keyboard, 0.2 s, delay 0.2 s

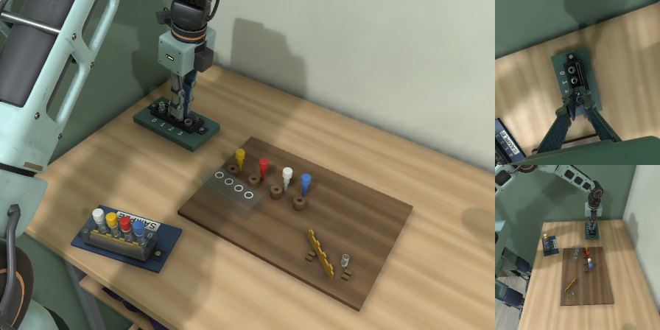R -120 612 811, -15 98 10, 57 0 82, 9. Base. Camera 676, 2 69 72, 100 -3 0

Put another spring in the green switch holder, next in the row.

> a2 f2 w2 k2 l3 x9
